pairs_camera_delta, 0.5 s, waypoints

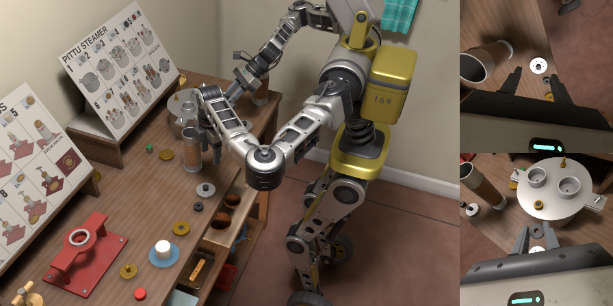R -5 -191 1569, -66 69 29, -35 -63 69, 28. L -57 4 1342, -2 73 68, 54 58 -61, 58. Base. Camera 1051, 1 -74 -68

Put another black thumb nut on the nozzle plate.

R: position x=-67 y=-87 z=+49 rotation rx=+0.2 ry=+8.3 rz=+7.7 grip=-28 | L: position x=-32 y=+103 z=-21 rotation rx=+0.0 ry=-11.5 rz=-11.2
